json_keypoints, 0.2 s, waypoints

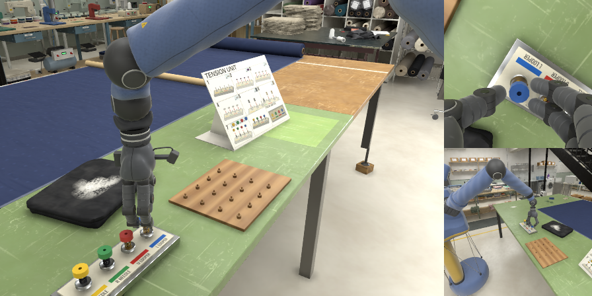R 757 -556 939, -1 0 -100, -32 95 0, 30, tips 0 -27 177, 15 25 178, -15 25 178. Base. Camera 358 16 1422, 31 -85 -43, -94 -35 0
{"arm": {"points": [757.4, -555.5, 1059.1, 764.6, -579.5, 939.1, 748.7, -532.1, 939.1], "thumb": [0.0, -27.2, 176.9], "index": [15.2, 25.3, 177.9], "middle": [-15.2, 25.2, 178.3]}, "base": [0.0, 0.0, 0.000]}

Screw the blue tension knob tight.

{"arm": {"points": [757.3, -554.7, 1059.0, 774.0, -572.9, 939.0, 739.2, -537.6, 939.1], "thumb": [0.0, -26.4, 176.9], "index": [15.2, 24.6, 177.8], "middle": [-15.2, 25.0, 178.5]}, "base": [0.0, 0.1, 0.000]}
